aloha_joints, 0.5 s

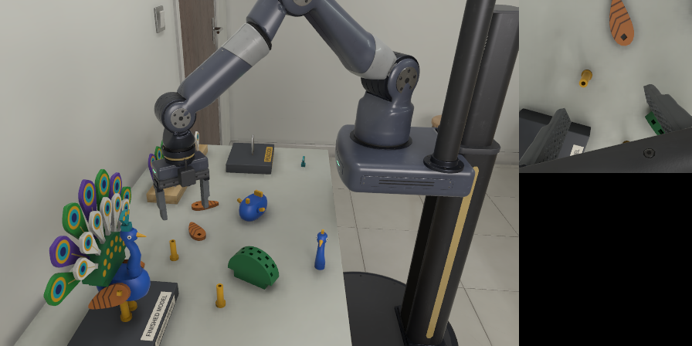R joints -32 60 65 0 55 87, 532 299 896, 0 0 -100, -82 -58 0, 87. Torso joints 576. Base. Camera 296 1065 1392, 8 -88 -46, -100 -9 0
[-0.563, 1.051, 1.136, 0.000, 0.958, 1.519, 0.79, 0.576, 0.000, 0.000, 0.000]

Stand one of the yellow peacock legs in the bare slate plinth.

[-0.519, 1.183, 0.967, -0.006, 0.995, 1.479, 0.29, 0.576, 0.000, 0.000, 0.000]
